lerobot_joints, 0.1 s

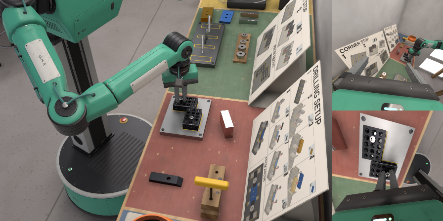R joints 64 25 -75 104 -111 98 120, 523 -45 54, -1 2 -100, -71 -71 -1, 12. L joints 5 46 42 121 -78 85 -24, 468 435 331, 65 -68 -33, -71 -70 3, 110. Torso joints 689. Base. Camera 1074 -786 886, -46 55 -69, 80 59 -7
{"right_j1.pos": 64.2, "right_j2.pos": 24.7, "right_j3.pos": -74.6, "right_j4.pos": 104.5, "right_j5.pos": -111.4, "right_j6.pos": 98.3, "right_j7.pos": 119.9, "right_grip.pos": 11, "left_j1.pos": 5.4, "left_j2.pos": 46.2, "left_j3.pos": 41.6, "left_j4.pos": 121.0, "left_j5.pos": -78.1, "left_j6.pos": 85.3, "left_j7.pos": -23.7, "left_grip.pos": 100, "t1.pos": 688.8, "forward.pos": 0.0, "left.pos": 0.0, "turn_left.pos": 0.0}

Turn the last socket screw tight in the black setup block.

{"right_j1.pos": 62.3, "right_j2.pos": 24.2, "right_j3.pos": -72.1, "right_j4.pos": 104.5, "right_j5.pos": -113.2, "right_j6.pos": 100.4, "right_j7.pos": 147.0, "right_grip.pos": 0, "left_j1.pos": 5.4, "left_j2.pos": 46.1, "left_j3.pos": 41.7, "left_j4.pos": 121.1, "left_j5.pos": -78.1, "left_j6.pos": 85.3, "left_j7.pos": -23.7, "left_grip.pos": 100, "t1.pos": 688.9, "forward.pos": 0.0, "left.pos": -0.1, "turn_left.pos": 0.0}
